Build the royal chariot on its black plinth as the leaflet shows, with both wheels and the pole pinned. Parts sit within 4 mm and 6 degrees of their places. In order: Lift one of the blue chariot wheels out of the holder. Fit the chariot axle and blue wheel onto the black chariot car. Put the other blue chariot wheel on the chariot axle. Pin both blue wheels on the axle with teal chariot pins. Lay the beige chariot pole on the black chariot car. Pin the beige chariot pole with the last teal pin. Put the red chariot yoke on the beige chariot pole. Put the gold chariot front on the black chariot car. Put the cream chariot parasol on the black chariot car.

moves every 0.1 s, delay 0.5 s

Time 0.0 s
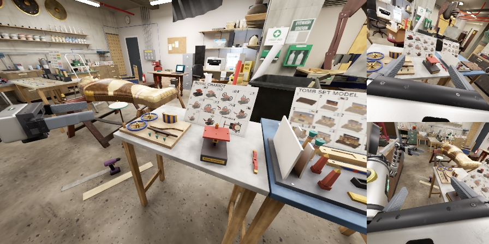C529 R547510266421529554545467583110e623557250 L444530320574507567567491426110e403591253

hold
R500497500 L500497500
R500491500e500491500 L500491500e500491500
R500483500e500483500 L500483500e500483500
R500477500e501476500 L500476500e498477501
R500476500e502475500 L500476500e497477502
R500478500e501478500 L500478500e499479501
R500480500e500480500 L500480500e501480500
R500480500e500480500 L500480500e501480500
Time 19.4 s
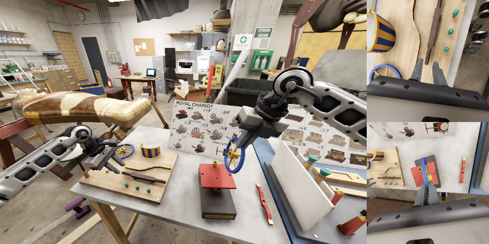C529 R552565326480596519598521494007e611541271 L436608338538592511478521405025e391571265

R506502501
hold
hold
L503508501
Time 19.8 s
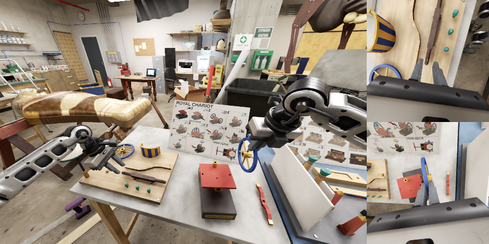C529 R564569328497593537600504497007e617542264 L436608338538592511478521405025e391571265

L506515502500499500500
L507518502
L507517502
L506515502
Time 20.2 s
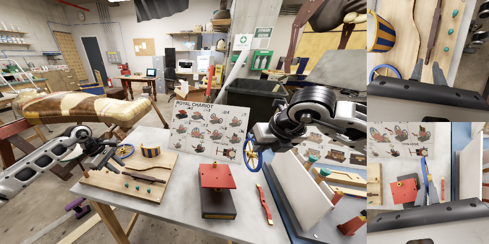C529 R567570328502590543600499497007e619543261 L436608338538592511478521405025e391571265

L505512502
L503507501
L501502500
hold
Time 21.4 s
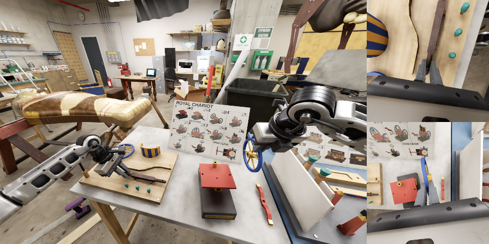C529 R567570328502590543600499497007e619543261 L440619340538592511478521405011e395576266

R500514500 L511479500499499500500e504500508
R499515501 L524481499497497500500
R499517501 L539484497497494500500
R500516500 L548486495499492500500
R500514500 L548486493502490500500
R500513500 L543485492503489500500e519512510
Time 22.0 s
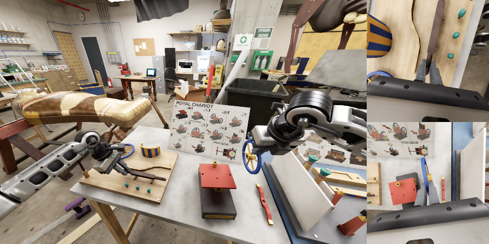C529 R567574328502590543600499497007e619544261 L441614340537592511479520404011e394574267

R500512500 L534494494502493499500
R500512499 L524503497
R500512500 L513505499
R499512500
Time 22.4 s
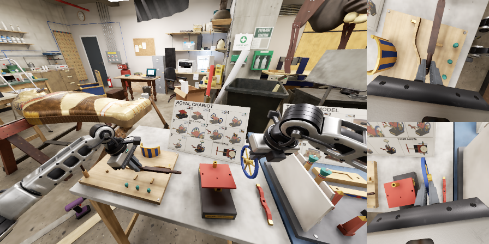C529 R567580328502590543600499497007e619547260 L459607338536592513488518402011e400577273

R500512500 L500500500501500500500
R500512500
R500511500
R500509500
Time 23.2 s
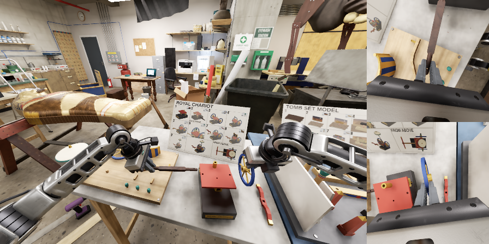C529 R567591328502590543600499497007e620552258 L472605336535592519497522402011e408582277

L501500500
L504500500
L506500500499499500500
L506500500
L505499500500500500500
L505499500
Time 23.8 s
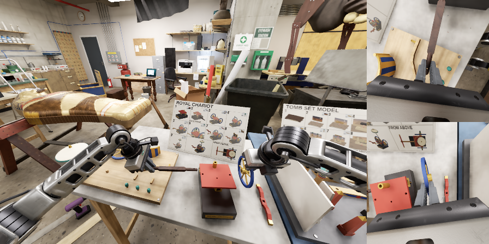C529 R567593328502590543600499497007e620553258 L472605336535592519497522402011e407582277

L506500500
L506500500
L506500500
L505500500
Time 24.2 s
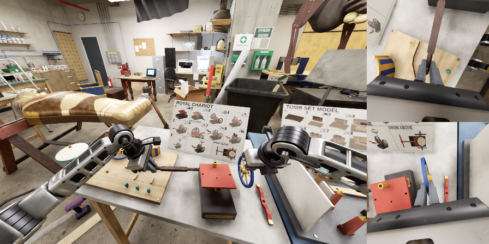C529 R567593328502590543600499497007e620553258 L474605336534592519497521402011e409582278

L505500500
L506500500
L506500500
L506500499
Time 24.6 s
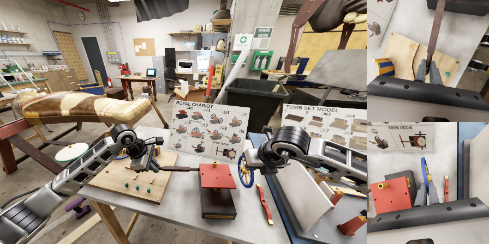C529 R567593328502590543600499497007e620553258 L477605336535592519497521402011e411583279

L505500499
L505500500
L505500500
L506500500
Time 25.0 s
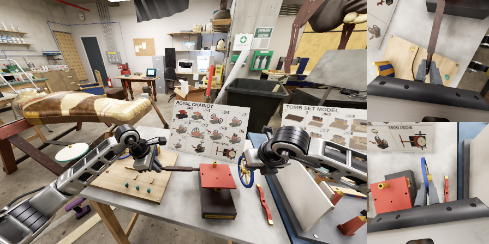C529 R567593328502590543600499497007e620553258 L479605336535592519497521402011e412583280

L506500500
L506500500
L505500499
L505500499
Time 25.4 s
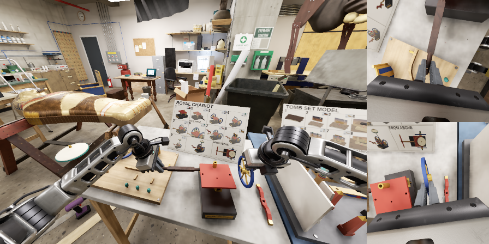C529 R567593328502590543600499497007e620553258 L482605336535592519497521402011e414584281

L506500500
L506500500
L505500500
L505500500
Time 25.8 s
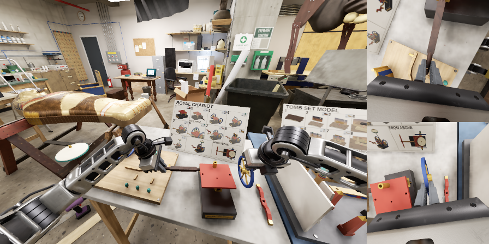C529 R567593328502590543600499497007e620553258 L484605336535592519497521402011e416584282

L506500500
L506500500
L504500500
L502500500
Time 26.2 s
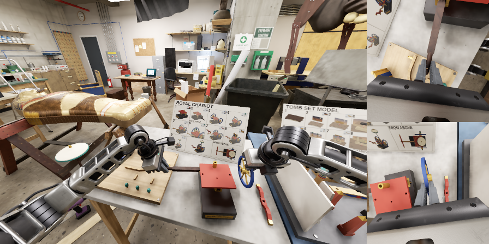C529 R567593328502590543600499497007e620553258 L487605336535592519497521402011e417584283

hold
hold
L508500499
L516500499501500500500e514504504
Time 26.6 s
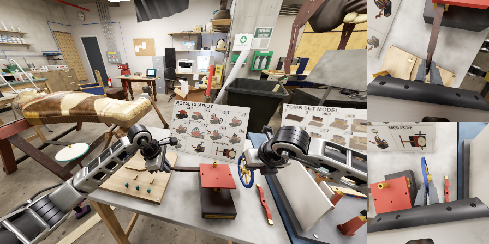C529 R567593328502590543600499497007e620553258 L489605336535592519497521402011e419585284

L520500499e518505505
L522500499
L522500499
L522500499
L522500499
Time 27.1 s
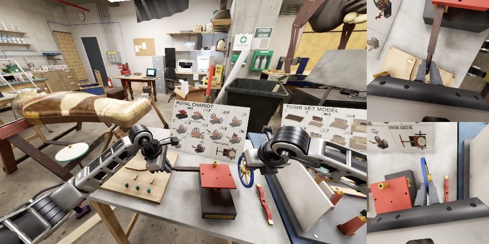C529 R567593328502590543600499497007e620553258 L491605336535592519497521402011e421585285

R500500500500500501500 L522500500
L523501499
L522500499
L518500499
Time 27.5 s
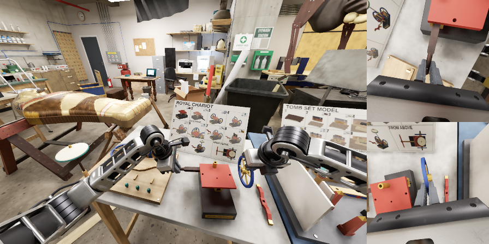C529 R567593328502590543600499497007e620553258 L500605336535592520497522402011e428586287

L514500500
L508501500
hold
hold
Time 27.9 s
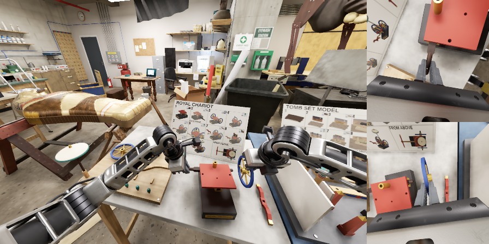C529 R567593328501590543600500497007e620553258 L510605335535592520497522402011e436586290

hold
R498499500
R496499500500500499500
R494499501
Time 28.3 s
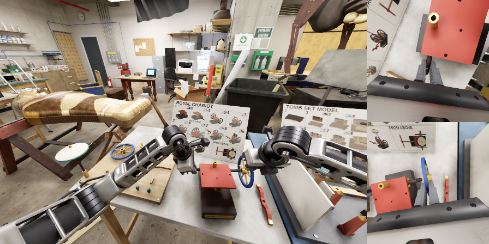C529 R567593328501590543600500497007e620553257 L516605335535592520497522403011e441586292

R494500501
R495500500
R495500500 L500500500
R494500500
R494500500
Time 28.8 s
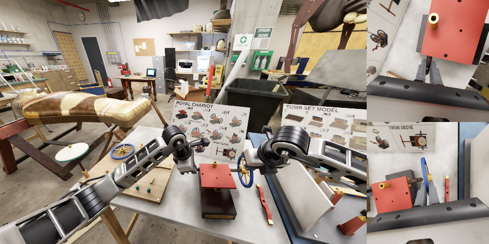C529 R566593328502590543600500497007e619553258 L516605335535592520497522403011e440586292

R495500500
R495500501
R495500501
R495500500
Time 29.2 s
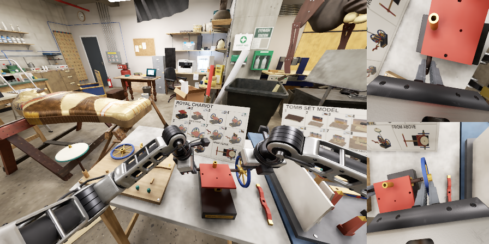C529 R563593329502590543600499497007e618553260 L516605335535592520497522402011e440586292

R494500500
R494500500
R495500500
R495500500
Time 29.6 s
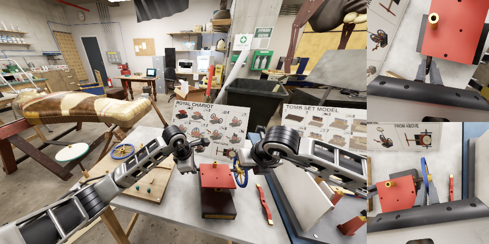C529 R561593329502590543600499497007e617554261 L516605335535592520497522402011e441586292

R495500500
R495500500
R495500501
R494500501
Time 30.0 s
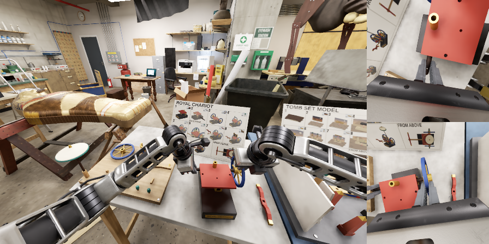C529 R559593329502590543600499497007e615554263 L516605335535592520497522402011e441586292

R494500500
R495500500
hold
hold
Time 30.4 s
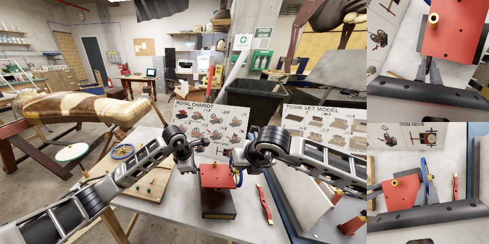C529 R556593329502590543600499497007e614554264 L516605335535592520497522402011e441586292

hold
L500501500500500500513
hold
hold
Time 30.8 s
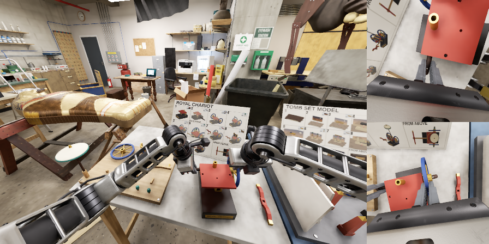C529 R554593329502590543600499497007e612555266 L516605335535592520497522402011e441586292

hold
R500500500500500500519
hold
hold
hold
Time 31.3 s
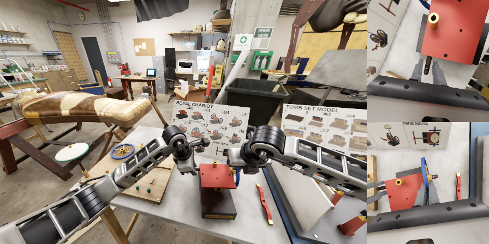C529 R554593329502590543600499497007e612555266 L516605335535592520497522402024e441586292

L498495499
L495487497e501498501
R499495498 L491479496e495492506
R499488494 L488473495500501501500e487484511
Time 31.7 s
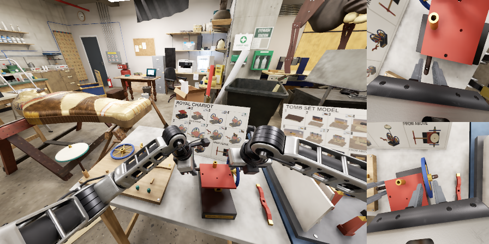C529 R554593329502590543600499497026e612555266 L516605335535592520497522402024e441586292

R500481492500497499500 L477476501501504503505
R501478492500492497500 L464488509502508506500
R502481494500488494500 L454499516504512509500
R502486498499485493500 L449503520504514510500
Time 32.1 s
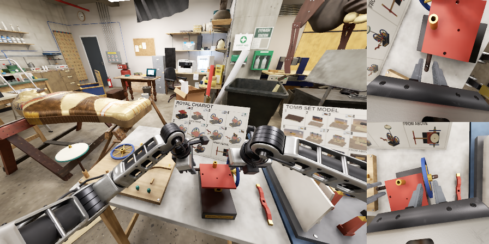C529 R554593329502590543600499497026e612554266 L514600334535592520497522402024e439585293

R503491500499484493500 L447505522504514511500
R504493501500484493500 L447505523505513511500e472488495
R503494501500484492500 L448504523505513511505
R503495501499484492500 L448504524504512512500
